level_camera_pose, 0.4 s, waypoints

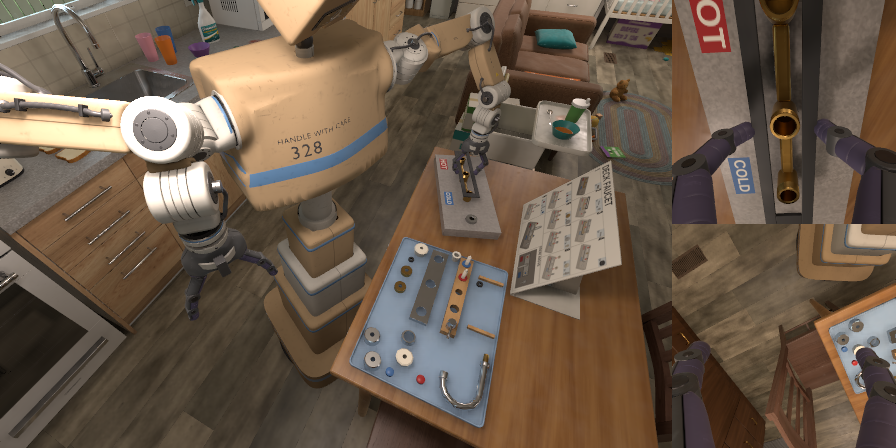R -188 499 280, 0 100 0, 82 0 57, 126, tips 0 -74 146, 0 74 147. L 483 820 963, 0 100 -1, 99 0 -12, 52, tips 0 35 146, 0 -33 146. Base. Camera 1663, -2 76 65, 100 2 0
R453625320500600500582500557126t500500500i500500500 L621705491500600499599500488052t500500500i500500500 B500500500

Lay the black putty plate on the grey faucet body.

L621706491500600499599500488037t500480495i500529491
